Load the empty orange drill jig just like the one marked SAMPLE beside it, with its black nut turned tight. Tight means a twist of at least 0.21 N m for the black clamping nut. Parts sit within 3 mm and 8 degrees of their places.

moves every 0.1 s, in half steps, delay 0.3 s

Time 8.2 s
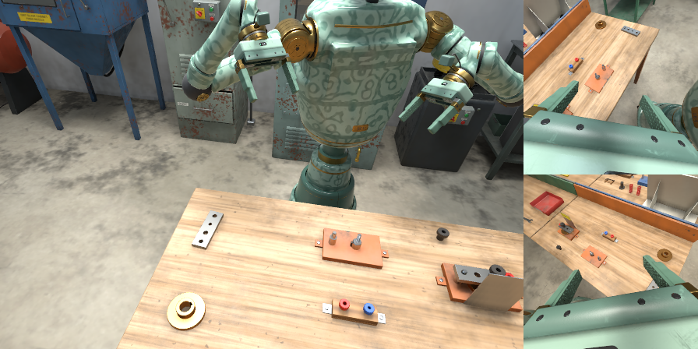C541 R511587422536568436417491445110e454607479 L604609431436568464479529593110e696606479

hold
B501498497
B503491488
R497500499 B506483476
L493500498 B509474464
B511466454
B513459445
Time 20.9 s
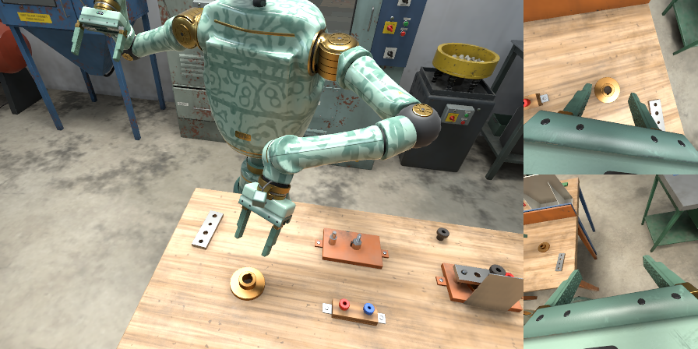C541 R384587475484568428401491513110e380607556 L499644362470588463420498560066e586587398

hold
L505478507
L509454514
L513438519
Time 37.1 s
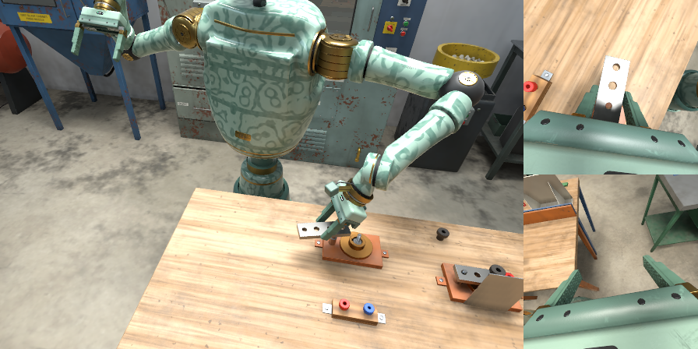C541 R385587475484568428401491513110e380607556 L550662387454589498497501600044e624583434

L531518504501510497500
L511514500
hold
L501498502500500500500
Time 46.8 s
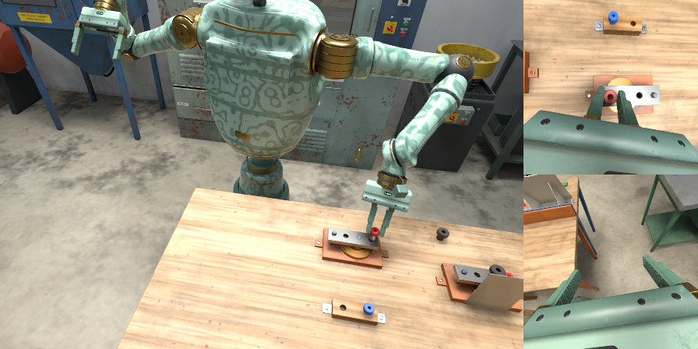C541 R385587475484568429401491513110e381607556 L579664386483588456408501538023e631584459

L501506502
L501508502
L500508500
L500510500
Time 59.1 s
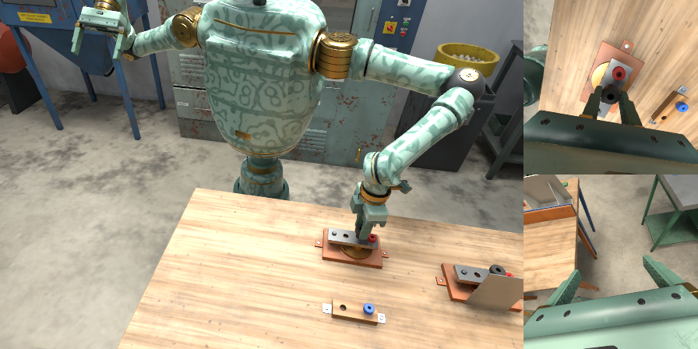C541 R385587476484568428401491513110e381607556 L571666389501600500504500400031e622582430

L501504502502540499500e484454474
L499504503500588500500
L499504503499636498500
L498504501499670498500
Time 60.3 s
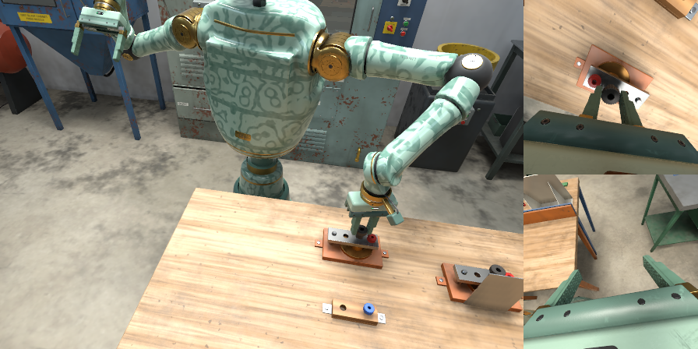C541 R384587475484568428401491513110e381607556 L571666388500600499401500514031e619571426

L501502504498618501500
L501502504500620500500
L501502504500618500500
L501502504500616500500
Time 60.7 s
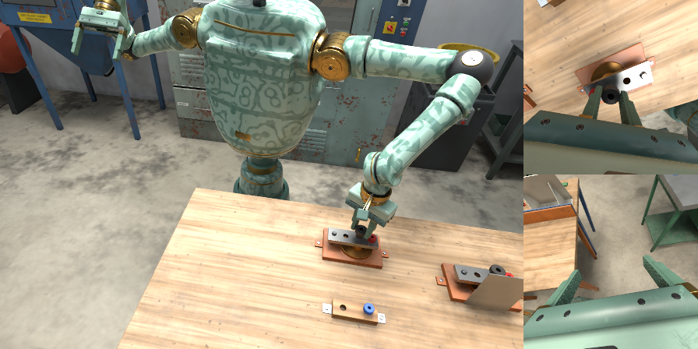C541 R384587475484568428401491513110e381607556 L571666388499600499448500586031e617568424

L501502504500616500500
L501502504500616500500
L501502504498618501500
L501502504498618501500
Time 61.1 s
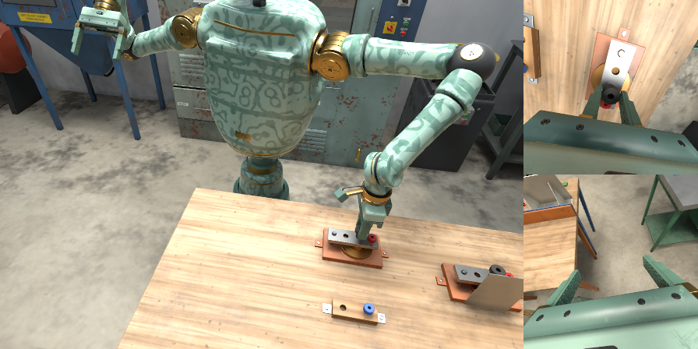C541 R384587475484568428401491513110e381607556 L571666388499600500534500594031e614563421

L501502504500616500500
L503502503500618500500
L503502503500618500500e470472481
L503502503500616500500
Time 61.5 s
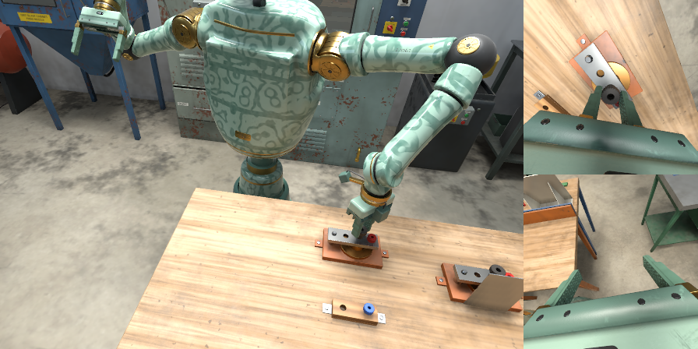C541 R384587475484568428401491513110e381607556 L571666388500600500594500534031e610558418

L501502504500580500500
L501502504500532500500
hold
hold
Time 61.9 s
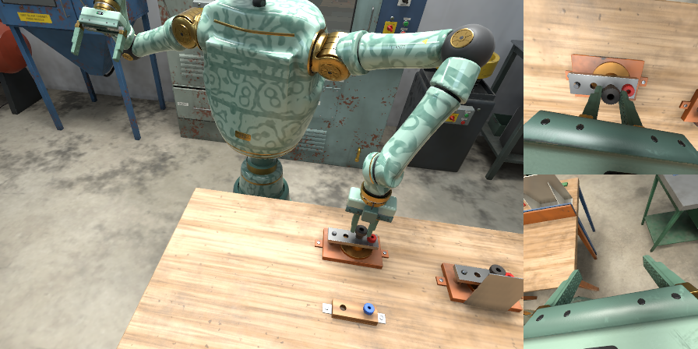C541 R384587475484568428401491513110e380607556 L571667388500600500588500452031e605553415

L503502503500500500511
hold
L501500502500496500500
L500500500502460499500
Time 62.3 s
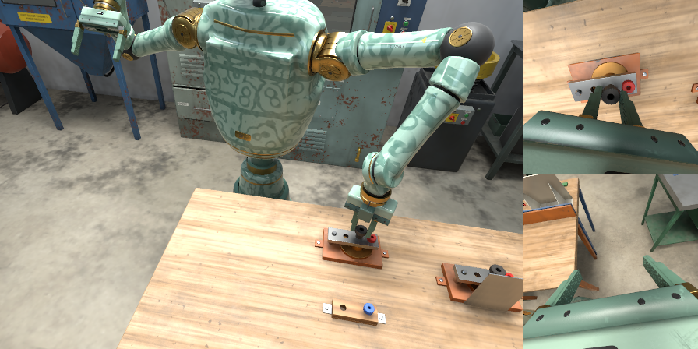C541 R384587475484568428401491513110e380607556 L571667389500600500584500446033e605553415

L500500500502414499500
L500500500500388500500
L500500500500382500500
L498498501500382500500
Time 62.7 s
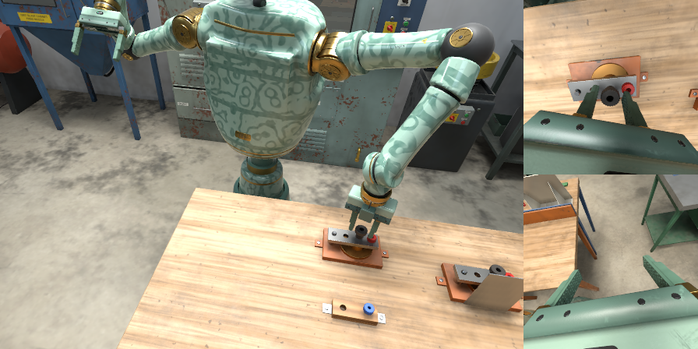C541 R384587475484568428401491513110e380607556 L571667389500600501594500466042e606555416

L498498501499384498500
L500500500502384499500
L500500500500382500500
L500500500500382500500
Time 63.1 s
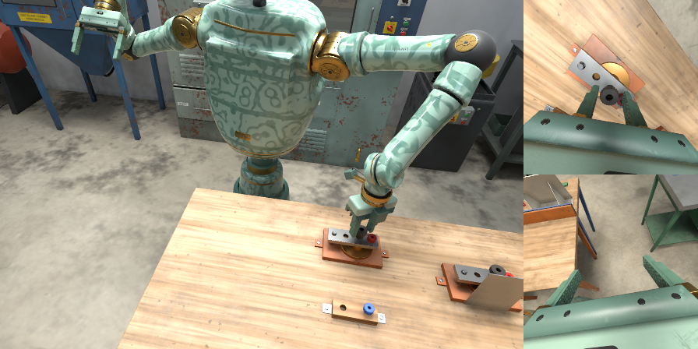C541 R385587475484568428401491513110e380607556 L571667389499600500586500552042e611559419

L500500500500382500500
L500500500500384500500
L500500500502384499500
L500500500502384499500
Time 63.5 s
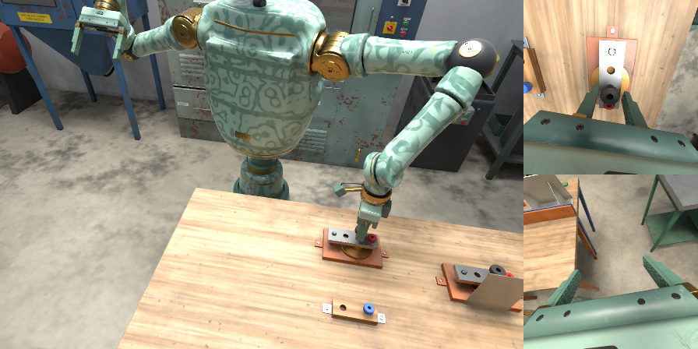C541 R385587475484568428401491513110e380607556 L571667389499600500512500599042e615565422

L500500500499384498500
L500498500499382498500
L500498500500384500500
L500500500502384499500
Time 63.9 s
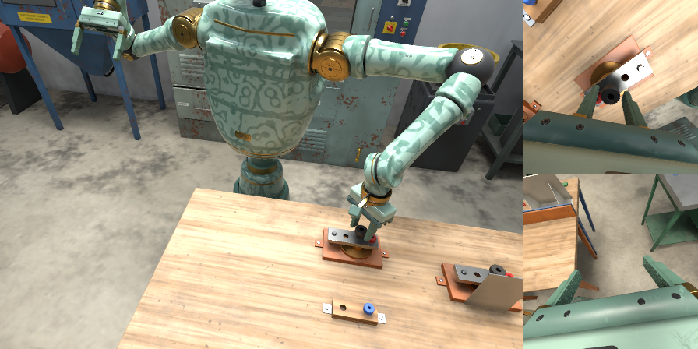C541 R385587475484568428401491513110e380607556 L571667389499600500431500572042e618570425

L500500500502384499500
L501500502500384500500
L501500502499384498500
L500500500501382497500
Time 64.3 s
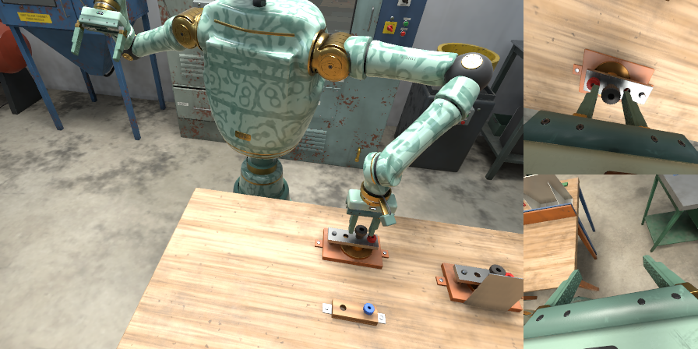C541 R385587475484568428401491513110e380607556 L571667389500600500400500491042e619573426

L500500500502382499500
L500500500500382500500
L501498502500384500500
L501498502500384500500
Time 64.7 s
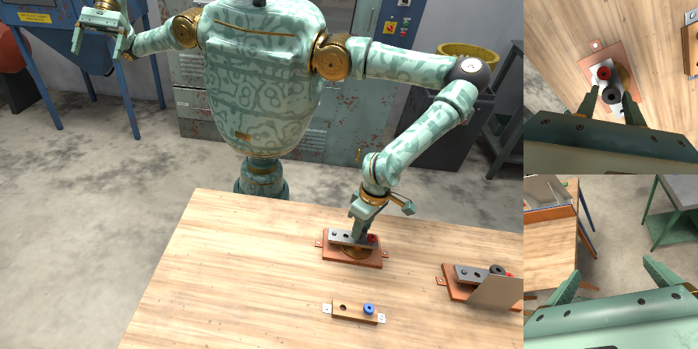C541 R384587475484568428401491513110e380607556 L571667389501600500445500416042e620575427

L500500500502386499500
L500500500502422499500
L501500502500470500500
hold
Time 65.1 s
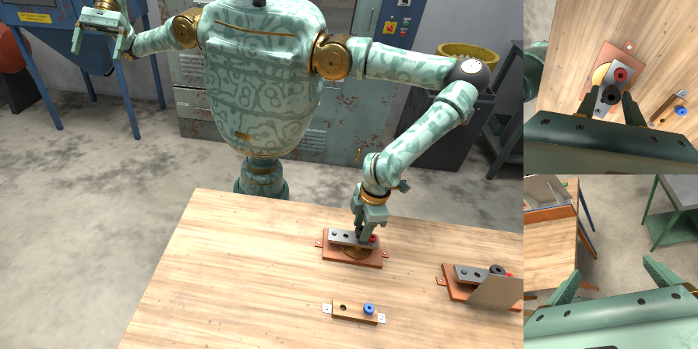C541 R384587475484568428401491513110e380607556 L571667389501600500530500405042e620576427

hold
L500500500500500500460
L500500500500500500460
L500500500500500500468
